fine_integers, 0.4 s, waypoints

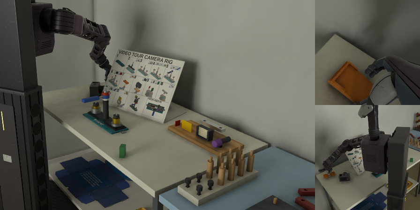R 616 -98 29, 0 0 -100, 69 -72 0, 63, tips 13 2 105, 20 77 106, 5 77 105, -8 34 55, -18 33 50. Base. Camera -1200 -1105 636, 88 34 -34, 37 -93 3
61645,-9789,2910,29134,11669,-35,6267,1280,173,10464,1995,7702,10564,543,7698,10548,-794,3375,5507,-1811,3260,4971,0,0,0

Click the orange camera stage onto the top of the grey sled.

61591,-9742,2227,29146,11690,-49,4753,1334,1664,10425,1947,7054,10572,542,6948,10478,-795,3375,5307,-1754,3260,4874,11,5,2
